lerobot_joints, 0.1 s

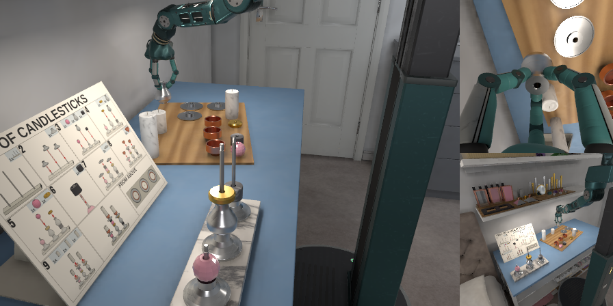R joints 16 50 31 -14 -42 -159, 659 -181 893, 0 0 -100, -87 50 0, 21, tips 0 -18 153, 17 10 152, -16 9 152. Torso joints 757. Base. Camera 112 1040 1285, 21 -87 -45, -97 -24 1
{"j1.pos": 15.7, "j2.pos": 50.1, "j3.pos": 30.9, "j4.pos": -13.6, "j5.pos": -42.5, "j6.pos": -158.9, "grip.pos": 14, "thumb_x.pos": 0.0, "thumb_y.pos": -17.7, "thumb_z.pos": 152.6, "index_x.pos": 17.2, "index_y.pos": 9.9, "index_z.pos": 152.4, "middle_x.pos": -16.1, "middle_y.pos": 9.3, "middle_z.pos": 152.1, "t1.pos": 757.2, "forward.pos": 0.0, "left.pos": 0.0, "turn_left.pos": 0.0}

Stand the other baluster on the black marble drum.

{"j1.pos": 15.2, "j2.pos": 44.8, "j3.pos": 47.3, "j4.pos": -11.4, "j5.pos": -53.4, "j6.pos": -162.2, "grip.pos": 4, "thumb_x.pos": 0.0, "thumb_y.pos": -3.9, "thumb_z.pos": 146.4, "index_x.pos": 0.5, "index_y.pos": -0.9, "index_z.pos": 143.5, "middle_x.pos": -1.2, "middle_y.pos": 0.4, "middle_z.pos": 144.1, "t1.pos": 757.3, "forward.pos": -0.1, "left.pos": 0.0, "turn_left.pos": 0.0}
